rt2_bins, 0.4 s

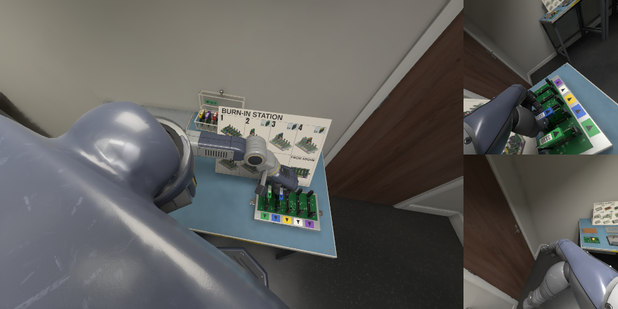R 406 -412 586, 58 48 -66, 61 -79 -4, 96, tips 15 -12 123, 21 106 124, 4 106 125, -13 107 122, -28 104 102. L 385 99 109, -1 -5 -100, -59 81 -3, 2, tips 15 -34 124, 16 -58 126, 6 -45 63, -10 -42 56, -22 -42 51. Base. Head 45 56. Camera 82 50 722, 40 40 -83, 71 -70 0

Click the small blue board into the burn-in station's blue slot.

0 128 128 128 128 128 128 0 128 128 128 128 128 128 128 128 128 128 128 128 128 128 128 128 128 132 129 129 128 255 128 128 128 128 128 128 128 128 128 128 128 128 128 128 128 128 128 128 128 128
